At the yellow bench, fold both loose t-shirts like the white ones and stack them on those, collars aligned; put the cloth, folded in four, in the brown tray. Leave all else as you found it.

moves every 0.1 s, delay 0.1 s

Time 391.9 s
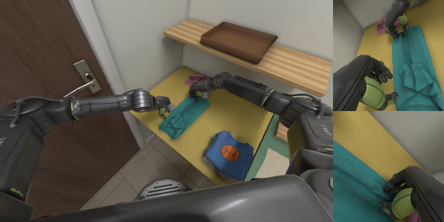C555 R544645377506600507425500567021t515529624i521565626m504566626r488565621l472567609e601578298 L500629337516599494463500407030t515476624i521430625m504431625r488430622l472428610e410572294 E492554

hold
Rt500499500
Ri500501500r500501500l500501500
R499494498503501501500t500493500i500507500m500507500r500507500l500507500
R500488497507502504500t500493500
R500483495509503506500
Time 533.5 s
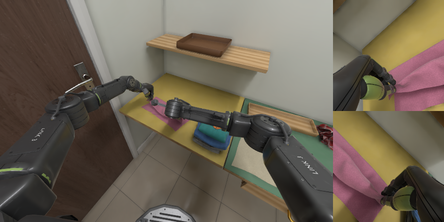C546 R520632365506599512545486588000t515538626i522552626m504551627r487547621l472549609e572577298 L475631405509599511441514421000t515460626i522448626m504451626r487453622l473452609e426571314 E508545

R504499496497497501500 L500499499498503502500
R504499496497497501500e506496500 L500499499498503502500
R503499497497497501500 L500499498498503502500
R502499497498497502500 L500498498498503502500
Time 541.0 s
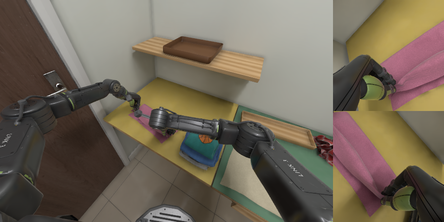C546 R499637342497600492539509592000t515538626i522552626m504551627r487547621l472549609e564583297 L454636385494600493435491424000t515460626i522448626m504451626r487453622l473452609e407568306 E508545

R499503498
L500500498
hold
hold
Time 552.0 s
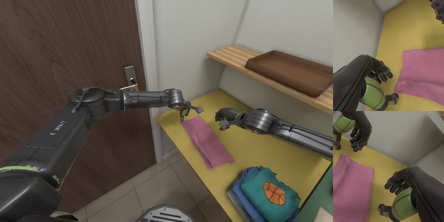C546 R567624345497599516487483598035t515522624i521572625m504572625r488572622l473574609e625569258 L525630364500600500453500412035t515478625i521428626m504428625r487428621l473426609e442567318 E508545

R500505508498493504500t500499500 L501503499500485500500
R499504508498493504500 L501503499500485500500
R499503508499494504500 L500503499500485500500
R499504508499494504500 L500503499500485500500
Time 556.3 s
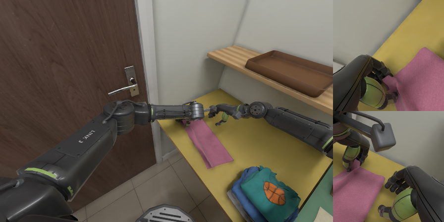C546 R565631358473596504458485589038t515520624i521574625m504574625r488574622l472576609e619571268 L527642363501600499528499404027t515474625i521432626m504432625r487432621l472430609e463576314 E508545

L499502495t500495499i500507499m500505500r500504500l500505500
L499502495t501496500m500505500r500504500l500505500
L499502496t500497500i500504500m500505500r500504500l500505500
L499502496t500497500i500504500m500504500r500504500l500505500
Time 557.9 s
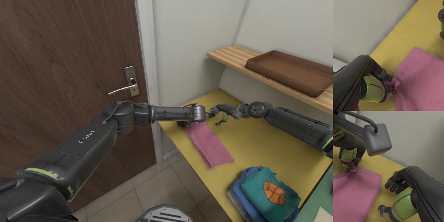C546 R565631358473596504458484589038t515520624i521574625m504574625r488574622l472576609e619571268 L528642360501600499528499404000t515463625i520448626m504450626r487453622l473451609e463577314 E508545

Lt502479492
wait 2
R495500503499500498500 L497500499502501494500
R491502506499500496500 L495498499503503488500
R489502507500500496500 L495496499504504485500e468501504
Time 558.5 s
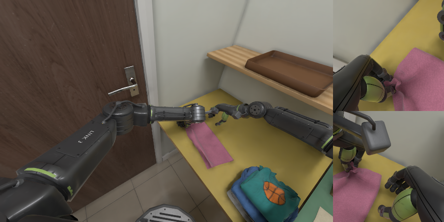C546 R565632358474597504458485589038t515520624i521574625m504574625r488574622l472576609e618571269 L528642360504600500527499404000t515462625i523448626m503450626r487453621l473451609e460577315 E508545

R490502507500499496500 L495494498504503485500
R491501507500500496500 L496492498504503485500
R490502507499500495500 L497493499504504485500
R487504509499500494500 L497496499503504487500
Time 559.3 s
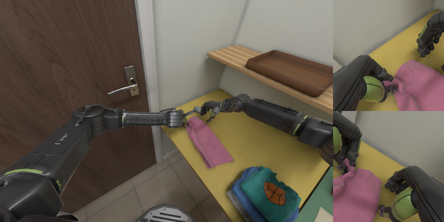C546 R555636367490600501455495589038t515520624i521574625m504574625r488574622l472576609e607569282 L527639360544590506515500401000t515462625i523448626m503451626r487453621l473451609e437581314 E508545

R484505512500500493500e476496519 L498498499502503490500
R490502507500500496500 L498499499501502494500
R497500502500500498500
hold
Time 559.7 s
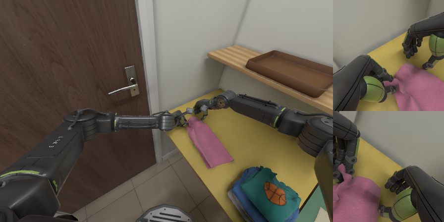C546 R550638372500600500454500589038t515520624i521574625m504574625r488574622l472576609e599568288 L527639359555583506511500401000t515461625i523448626m503451626r487453621l473451609e431584312 E508545

hold
hold
hold
R496501497500496500500t500499500i500501500m500501500r500501500l500501500
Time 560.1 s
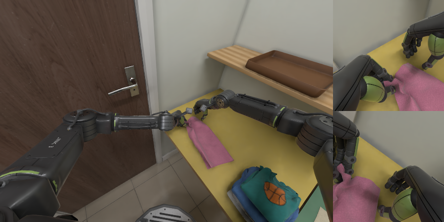C546 R550638373500600500454500589038t515520624i521574625m504574625r488574622l472576609e598568289 L527639359556583506511500401000t515461625i523448626m503451625r487453621l473451609e431584312 E508545

R493503496500493500500
R493503497500492500500m500501500
R493503497500491500500t500499500
R493503496500491500500
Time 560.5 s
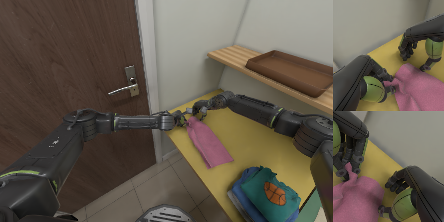C546 R547640372500600500445500584040t515520624i521575625m504574625r488575622l472577609e597569289 L527639359556583506511500401000t515461625i523448626m503451625r487453621l473451609e431584312 E508545

R494503496500492500500
R496503498
R498503498
R499502499
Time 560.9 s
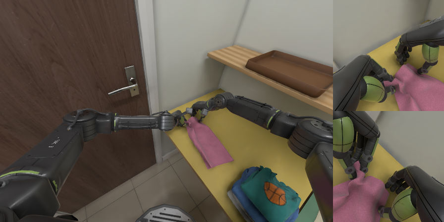C546 R545642371500600500438501579041t515519624i521575625m504575625r488575622l472577609e596572289 L527639359556583506511500401000t515461625i523448626m503451625r487453621l473451609e431584312 E508545

R499502499
R499502499
R499502499
R499502498
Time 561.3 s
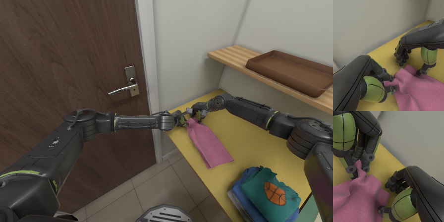C546 R545643371500600500438501579041t515519624i521575625m504575625r488575622l472577609e596573289 L527639359556583506511500401000t515461625i523448626m503451625r487453621l473451609e431584312 E508545

R499502498
hold
R500500499
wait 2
R500501498t500505500i500496500m500495500r500494500l500495500
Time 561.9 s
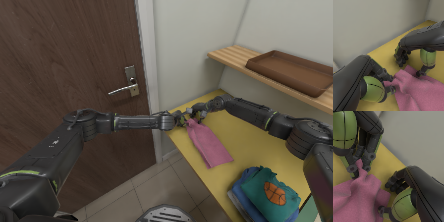C546 R545644371500600500438501579041t515519624i521575625m504575625r488575622l472577609e595574289 L527639360556583506511500401000t515461625i523448626m503451625r487453621l473451609e431584312 E508545

R501501497
R502501496t500505500i500496500m500495500r500494500l500495500
Rt500505500i500496500m500495500r500494500l500495500
R501502497t500505500i500496500m500495500r500494500l500495500
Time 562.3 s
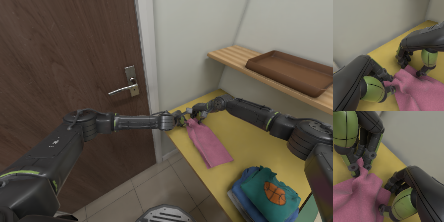C546 R546644370501600500438501579032t515523624i521570625m504569625r488569622l472572609e596573289 L527639360556583506511500401000t515461625i523448626m503451625r487453621l473451609e431584312 E508545

R501502496i500496500m500495500r500494500l500495500
R502502496t500505500i500496500m500495500r500494500l500495500
R502502496t500505500i500496500m500495500r500494500l500495500
R502502496t500505500i500496500m500495500r500494500l500495500
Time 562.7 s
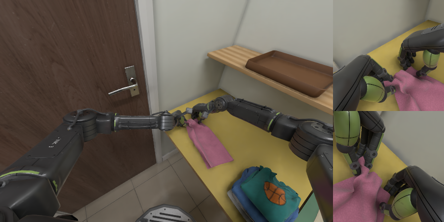C546 R546644369500600500438501579022t515527625i521565625m504563625r488561622l472566609e597573289 L527639360556583506511500401000t515461625i523448626m503451625r487453621l473451609e431584312 E508545

R502502496t500505500i500496500m500495500r500494499l500495500
Rt500505500i500496500m500495500r500494499l500495500
R501502496t500505500i500496500m500495500r500494500l500495500
R502502496t500506500i500495500m500495500l501495500
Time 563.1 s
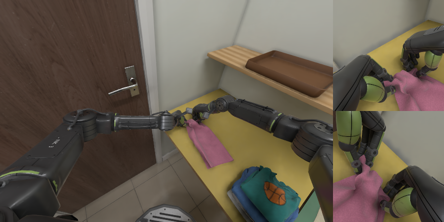C546 R547644368500600500438501579012t515532625i521561625m504557625r488554621l472559609e598573288 L527639360556583506511500401000t515461625i523448626m503451625r487453621l473451609e431584312 E508545

R502502496t500506500i500495500m500495500r500495500l501495500
Rt500506500i500495500m500495500r500495500l500495500
R501502497t500506500i500495500m500494500l500495500
R501502497t500507500i500495500m500494500l500495500
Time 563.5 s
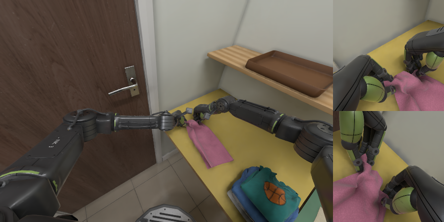C546 R548644367500600500438500579001t515537625i521555626m504552626r488548622l472553609e599573287 L527639360556583506511500401000t515461625i523448626m503451625r487453621l473451609e431584312 E508545

Rt500508499i500494499
Rt500503499i500493499
R501503498499500499500t500508498i500496499m501496498
Rt501515495i499493497m501494497
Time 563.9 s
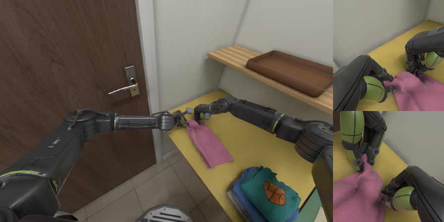C546 R548644367500600500438500579000t515538626i521553626m503550627r488547622l472549609e600573287 L527639360556583506511500401000t515461625i523448626m503451625r487453621l473451609e431584312 E508545

Rt502522492i499490496m501493496
R501502497500500500500t502523491i499489495m501492495 L500498499500500501500
R501497496500500503500 L499495497502501505500
R501491494501499506500m501492496 L498492495504502509500
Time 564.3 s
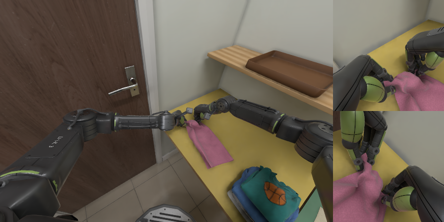C546 R548644367500600500438500579000t515540625i522553626m504550627r488547622l472549609e600573287 L527638359554584506511501401000t515461625i523448626m503451625r487453621l473451609e431584312 E508545

R501487495502499507500 L498490493504502511500
R501485495502500507500e510497493 L498490493504502512500
R500485495502500507500 L498490494505501512500
R500485496502500506500 L497490494505501511500
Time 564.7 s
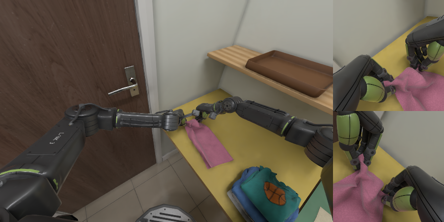C546 R548639365490599502438492578000t515540625i522553626m504550627r488547622l472549609e604573283 L526635357540591511507509401000t515461625i523448626m503452625r487453621l473451609e433579314 E508545

R500487496501499506500 L497491493504502511500
R500486496502499507500 L497490494504502512500
R501486495502500507500 L498490494504502512500
R501488495501500506500 L498491494504501510500e512488504
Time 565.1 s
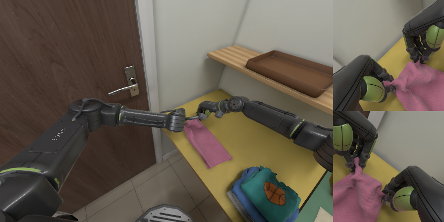C546 R548633364480598505439484577000t515540625i522553626m504550627r488547622l472549609e608573280 L524631355523596517503517401000t515461625i523448626m503452625r487453621l473451609e437575316 E508545

R500492497501500504500 L498495496503501506500
hold
hold
hold
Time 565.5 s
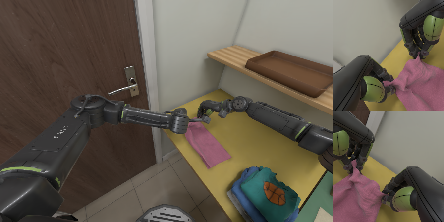C546 R548631363475597506440480577000t515540625i522553626m504550627r488547622l472549609e610574277 L523630354516597520500520402000t515461625i523448626m503452625r487453621l473451609e440572317 E508545

R499488497504502501500 L497487499505501501500
R499476495509504502500 L496476498509503503500
R499471494511504503500 L496472498511505503500
R498472494511504503500 L495473498511505503500e495485502
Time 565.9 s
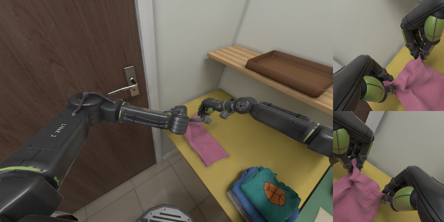C546 R548624362473595515443472577000t515540625i522553626m504550627r488547622l472549609e613572274 L522623354514595528496529404000t515461625i523448626m503452625r487453621l473451609e439570317 E508545

R498473495511505503500e512487489 L495473499511504503500e495484502
R498473495511505503500 L495473500511504503500e495487501
R497473494511504503500 L495473499511505503500e494487500
R497473494511504503500 L495473499511505503500e495486500
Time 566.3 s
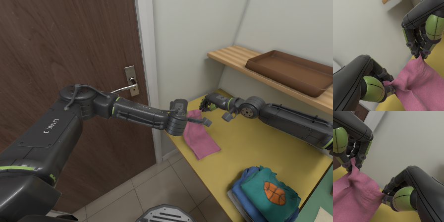C546 R547612361471590533450456575000t515540625i522553626m504550627r488547622l472549609e619567269 L521611354513589543488544411000t515461625i523448626m503452625r487453621l473451609e437563318 E508545

R496471496511505502500 L495471501511505502500e491483500
R496469497511506501500 L494468503510505501500
R495465498511506501500 L494465504511506501500
R495465498511506501500 L494466504511506501500
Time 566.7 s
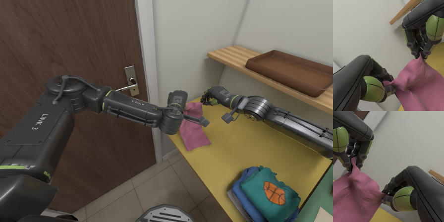C546 R546599360472582550457443570000t515540625i522553626m504550627r488547622l472549609e621573264 L519598356514582556480558421000t515461625i523448626m503452625r487453621l473451609e433556318 E508545

R496466498511506501500 L494467504510506501500e488483496
R496467498511506501500 L495467504511506500500e487482496
R495467498511506501500 L495467504511506500500
R495466498512505501500 L494467504511506501500
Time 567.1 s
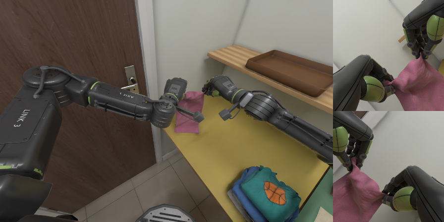C546 R544584360476572565464431563000t515540625i522553626m504550627r488547622l472549609e620579262 L517583358519571568473570434000t515461625i523448626m503452625r487453621l473451609e427549316 E508545

R495468498511505501500 L493468505511505501500
R495467498510506501500 L494466504511505500500e485485493
R495467498509505500500 L495466503509505500500
R495467498508504499500 L496468503507504500500
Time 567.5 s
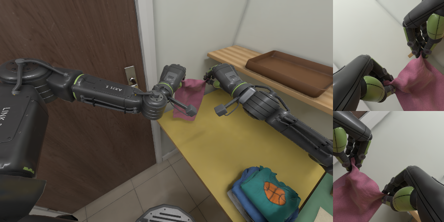C546 R543569360481561577470421554000t515540625i522553626m504550627r488547622l472549609e617582264 L515568361524560576467579449000t515460625i523448626m503452625r487453621l473451609e420543314 E508545

R496467499507504499500e495492512 L496467503506504499500
R496468499507504499500 L496467503506504499500
R495467498507503499500 L496467503507503499500e490487493
R495467498506503499500 L496468503507503499500
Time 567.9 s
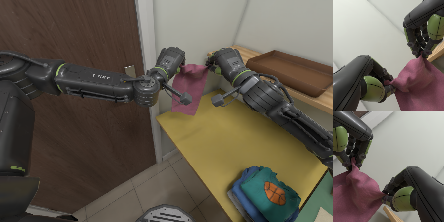C546 R541554360486552584472416547000t515540625i522553626m504550627r488547622l472549609e615580269 L514554363529552580465584458000t515460624i523448626m503452625r487453621l473451609e415538310 E508545

R496467499506503499500 L496467502507504499500
R496468499507503499500 L496468502506504499500
R496468499507504499500 L496468503506503499500e494492494
R496468498507504499500 L497467503507503499500e494490494
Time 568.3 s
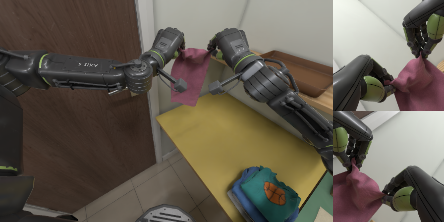C546 R540540361491544590472413540000t515540625i522553626m504550627r488547622l472549609e612576275 L513539364534544583464588469000t515460624i523448626m503452625r487453621l473451609e411534307 E508545

R496467498507504499500 L497467502507504499500e494492494
R497468499507504500500 L496468502506504499500e494494494
R496468499506503500500 L496468503506503499500e495495495
R496470499506503499500 L497470502506503499500e497495496
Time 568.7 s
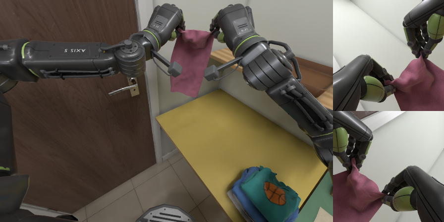C546 R539526361497534594474409532000t515540625i522553626m504550627r488547622l472549609e607572281 L511525366539535585464591480000t515460624i523448626m503452625r487453621l473451609e408530305 E508545

R498481498 L498481501504502499500e498496497
R500493498 Le499499499
L500499499
hold
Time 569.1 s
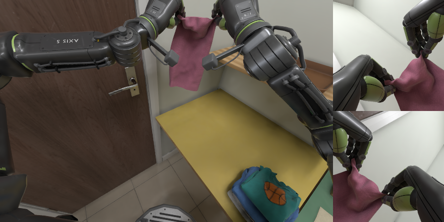C546 R538519361499531595474408529000t515540625i522553626m504550627r488547622l472549609e605568284 L511518367542531586464592485000t515460624i523448626m503452625r487453621l473451609e407528303 E508545

R500499499
hold
L500499498
hold
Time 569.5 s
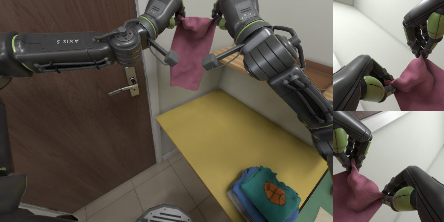C546 R538519361499531595474408529000t515540625i522553626m504550627r488547622l472549609e605568284 L511518367542530586464592485000t515460624i523448626m503452625r487453621l473451609e407528303 E508545

hold
hold
hold
R500496499e500496500 L500496498e500499501
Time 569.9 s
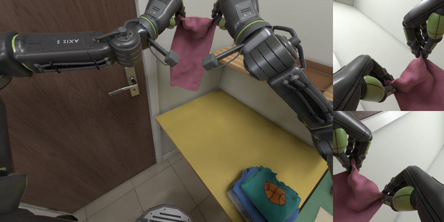C546 R538519361499531595474408529000t515540625i522553626m504550627r488547622l472549609e605568284 L511519366541531586464592485000t515460624i523448626m503452625r487453621l473451609e407528303 E508545

R500490499e500490500 L500490498e500493501
R500483498e500484500 L500483499e500484500
R500477498e500479501 L500477499e500479500
R500472498e499476501 L500472498e500477499
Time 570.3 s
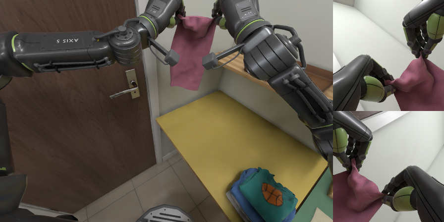C546 R538519361499531595474408529000t515540625i522553626m504550627r488547622l472549609e605569284 L511518366541530586464592485000t515460624i523448626m503452625r487453621l473451609e407529303 E508545

R500475499e499478501 L500475498e500479500
R500479499e500480500 L500479499e500480500
R500481499e500482500 L500480499e500482500
R500481498e500483500 L500481499e500483500
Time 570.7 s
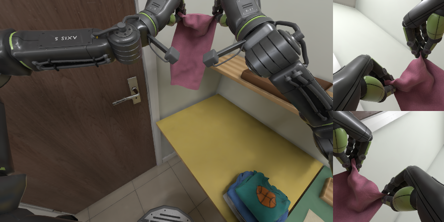C546 R538517361499531595474408529000t515540625i522553626m504550627r488547622l472549609e605567284 L511517366541531586464592485000t515460624i523448626m503452625r487453621l473451609e408529303 E508545

R500483498e500484500 L499483498e500484501
R500481498e500482500 L499481498e500482501
R500479499e500480500 L500478499e500480501
R500478499e500480500 L500478499e500480501
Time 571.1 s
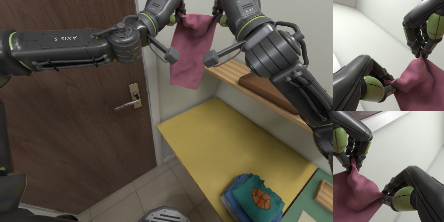C546 R538518361499531595474408529000t515540625i522553626m504550627r488547622l472549609e605568284 L511517366541530586464592485000t515460624i523448626m503452625r487453621l473451609e407529303 E508545

R500481498e500481500 L500481498e500481501
R499486498e500485499 L500486498e500484501
R500492498e500492499 L499492499e500491501
R500497499e499498500
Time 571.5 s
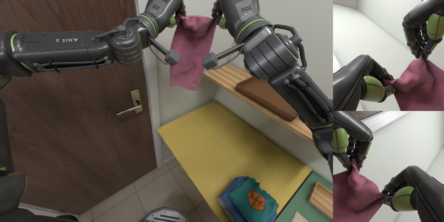C546 R538519360499531595474408529000t515540625i522553626m504550627r488547622l472549609e605568284 L511518366541530586464592485000t515460624i523448626m503452625r487453621l473451609e407529303 E508545

Re498501501
L500498498
R500498498
hold
hold
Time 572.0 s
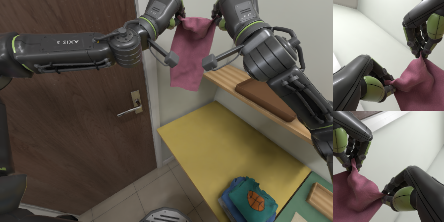C546 R538520360499531595474408529000t515540625i522553626m504550627r488547622l472549609e605568283 L511519366541531586464592485000t515460624i523448626m503452625r487453621l473451609e407529303 E508545

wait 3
B500499497
B502496487
B503491473
B504487460
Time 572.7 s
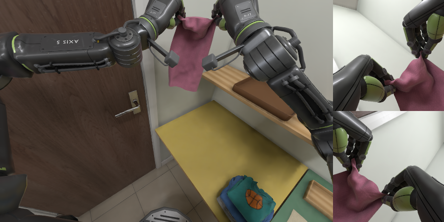C546 R538519361499530595473408529000t515540625i522553626m504550627r488547622l472549609e605568285 L511519366542530586464592485000t515460624i523448626m503452625r487453621l473451609e407528302 E508545

B506483448
B507480439
B507478432
B507477429
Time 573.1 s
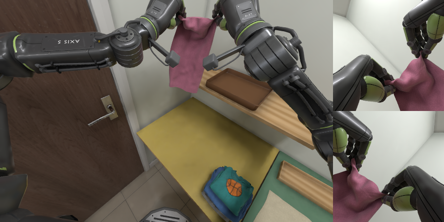C546 R538520361499531595474408529000t515540625i522553626m504550627r488547622l472549609e603568285 L512519366542531586464592484000t515460624i523448626m503452625r487453621l473451609e405528300 E508545

B507477428
B506477430
B506479434
B506482442
